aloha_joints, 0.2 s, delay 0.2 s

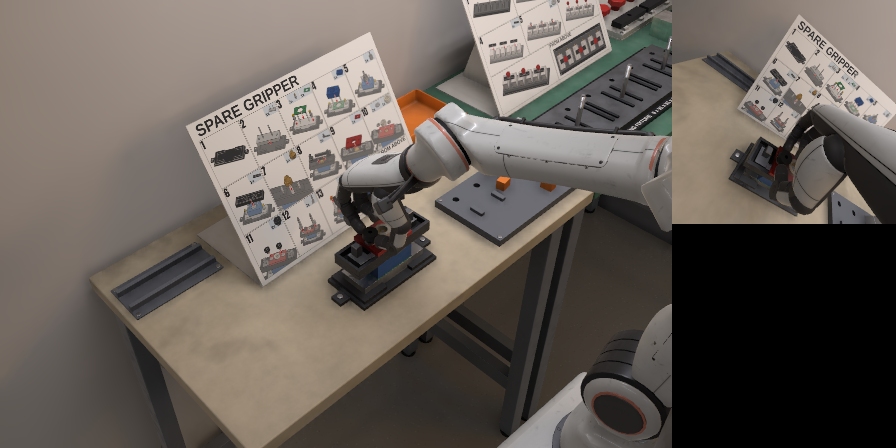R joints -11 -21 126 -22 45 4, 504 87 92, 1 0 -100, 100 2 1, 14, tips 24 41 154, 25 90 156, 9 63 99, -14 59 88, -30 58 79. Torso joints 345. Base. Camera -169 690 942, 58 -46 -67, -65 -76 -4
[-0.200, -0.371, 2.200, -0.380, 0.784, 0.076, 0.10, 0.024, 0.041, 0.154, 0.025, 0.090, 0.156, 0.009, 0.063, 0.099, -0.014, 0.059, 0.088, -0.030, 0.058, 0.079, 0.345, 0.000, 0.000, 0.000]

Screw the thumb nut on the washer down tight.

[-0.202, -0.370, 2.199, -0.383, 0.783, 0.079, 0.06, 0.007, 0.046, 0.154, 0.042, 0.084, 0.157, 0.009, 0.063, 0.098, -0.014, 0.058, 0.088, -0.030, 0.058, 0.079, 0.345, 0.000, 0.000, 0.000]
